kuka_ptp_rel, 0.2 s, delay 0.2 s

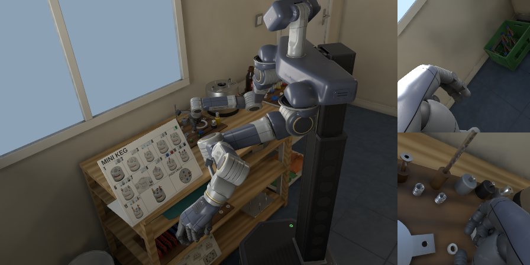R joints 74 40 -79 84 2 -88 84, 447 -477 27, 0 0 -100, 17 -99 0, 12, tips 17 28 106, 17 66 107, 6 43 74, -10 40 66, -22 39 60. L joints 3 73 69 97 -38 -99 -64, 445 502 258, 0 0 -100, -95 -33 0, 45, tips 15 -17 124, 24 -76 126, 7 -77 125, -10 -40 66, -21 -39 60. Torso joints 602. Base. Camera 406 1125 979, 1 -85 -52, -100 4 -8

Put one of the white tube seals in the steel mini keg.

R: PTP_REL {A1 -0.46, A2 -0.89, A3 -0.38, A4 -1.09, A5 -0.87, A6 0.98, A7 0.82}
R: GRIP(12.4)
L: GRIP(44.4)
